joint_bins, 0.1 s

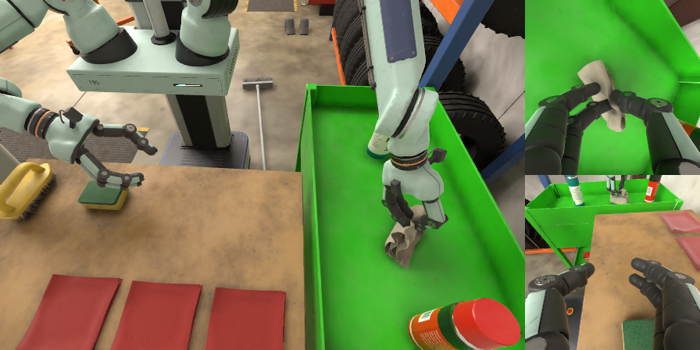R joints 41 88 77 116 110 -51 -91, 520 110 897, 2 82 -57, 99 -8 -8, 60, tips 0 -42 177, 15 41 178, -15 41 178. L joints 52 42 19 82 117 -39 56, 590 747 823, 24 40 -89, 76 50 43, 5, tips 0 8 174, 15 -29 178, -15 -9 174. Torso joints 491. Camera 872 433 1345, -60 -6 -80, -8 100 -2

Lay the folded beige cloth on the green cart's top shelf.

128 128 128 128 128 128 128 101 128 128 128 128 128 128 128 128 128 128 128 128 128 128 128 128 0 128 128 128 128 128 128 128 128 128 128
